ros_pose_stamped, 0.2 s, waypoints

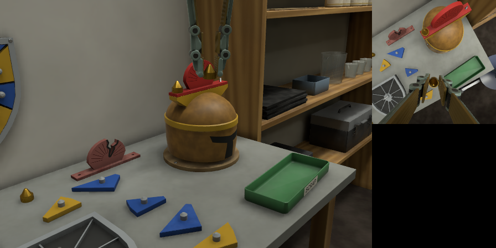R 548 674 301, 1 1 -100, -62 -79 -2, 27. Camera 49 1241 420, 68 -67 -32, -71 -71 -3
pose: {position: {x: 0.5482, y: 0.6737, z: 0.3008}, orientation: {x: -0.946, y: 0.325, z: -0.004, w: 0.007}}
gripper: {position: 0.0267}

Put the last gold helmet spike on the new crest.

pose: {position: {x: 0.5803, y: 0.6274, z: 0.3288}, orientation: {x: -0.945, y: 0.326, z: -0.001, w: 0.002}}
gripper: {position: 0.0159}
